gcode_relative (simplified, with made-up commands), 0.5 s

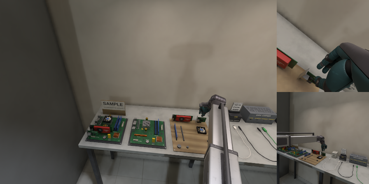R 847 -307 99, -1 1 -100, 100 -10 -1, 15, tips 15 32 122, 24 63 123, 6 63 123, -8 31 78, -18 32 71. Base. Camera 45 171 782, 85 1 -52, 2 -100 0

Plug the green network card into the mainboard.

G91 G1 X2.4 Y-3.6 Z-5.2 A-0.2 B0.2 C0.1 S14.9
